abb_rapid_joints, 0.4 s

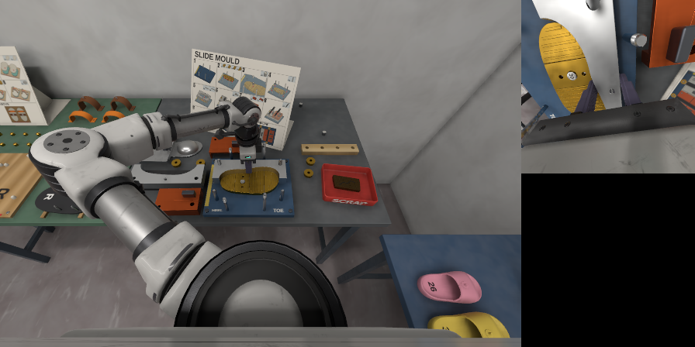R joints -59 98 103 112 -92 -75 34, 696 43 31, 0 1 -100, 100 8 0, 40. Torso joints 647. Base. Head 0 54. Camera 243 0 609, 58 0 -81, 0 -100 0
MoveAbsJ [-59.5,97.7,103.4,112.2,-91.8,-75.3,33.7], vmax, fine, tool0;
g_MoveTo 39.9;
Set_torso [647.3];
Set_base [0.0,0.0,0.0];
Set_head [0.1,54.4];

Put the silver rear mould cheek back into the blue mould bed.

MoveAbsJ [-59.4,97.2,103.6,112.0,-91.2,-75.3,33.7], vmax, fine, tool0;
g_MoveTo 52.9;
Set_torso [648.6];
Set_base [0.1,0.0,0.0];
Set_head [-0.1,54.3];
